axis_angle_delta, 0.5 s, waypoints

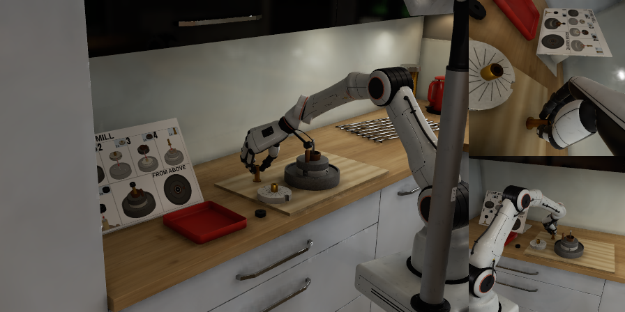R 824 115 66, 48 -12 -87, 24 97 -1, 10, tips 22 50 176, 30 82 178, 6 81 178, -18 76 172, -39 79 155. Base. Camera -901 1116 783, 84 -44 -32, -46 -89 0

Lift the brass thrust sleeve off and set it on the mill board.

position: 0.0 0.0 0.8; gripper: 2.2; thumb: 0.0 -0.7 0.0; index: 0.0 0.7 0.0; middle: 0.0 0.9 0.0; ring: 0.0 0.9 0.0; little: 0.0 0.9 0.0
